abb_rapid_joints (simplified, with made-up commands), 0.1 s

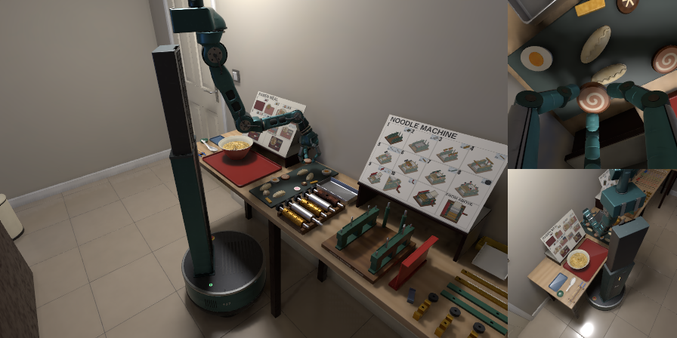R joints -4 12 85 -24 -64 -141, 513 -13 89, 1 0 -100, -86 51 -1, 42, tips 0 -28 152, 26 15 152, -26 15 152. Torso joints 833. Base. Camera 97 -1342 836, 8 86 -50, 99 -12 -5
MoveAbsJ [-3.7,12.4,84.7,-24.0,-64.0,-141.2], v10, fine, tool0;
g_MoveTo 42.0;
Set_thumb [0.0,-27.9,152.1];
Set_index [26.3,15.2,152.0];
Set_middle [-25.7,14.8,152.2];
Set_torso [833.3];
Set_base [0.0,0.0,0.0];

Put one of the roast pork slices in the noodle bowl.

MoveAbsJ [-4.0,5.0,101.1,-23.8,-73.1,-142.2], v800, fine, tool0;
g_MoveTo 27.5;
Set_thumb [0.0,-24.7,151.0];
Set_index [23.4,13.8,150.4];
Set_middle [-21.6,12.4,150.8];
Set_base [0.1,0.0,0.0];
